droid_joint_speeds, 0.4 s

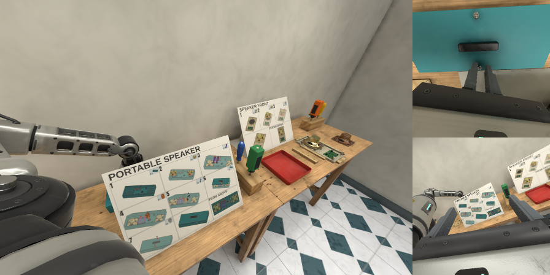R joints -25 40 59 139 -45 73 -26, 264 -243 404, 42 91 -7, 87 -42 -25, 110. L joints 59 99 -93 113 -100 57 63, 261 469 69, 0 0 -100, 73 -69 0, 16. Torso joints 469. Base. Head 34 34. Camera 113 50 560, 68 47 -56, 57 -83 0

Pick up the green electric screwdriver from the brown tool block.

[0.00, 0.00, 0.00, 0.00, 0.00, 0.00, 0.00, 0.00, 0.19, -0.27, 0.40, -0.12, 0.16, 0.57, -0.30, 0.75, 0.000, 0.000, 0.000, 0.000, 0.00, 0.00]
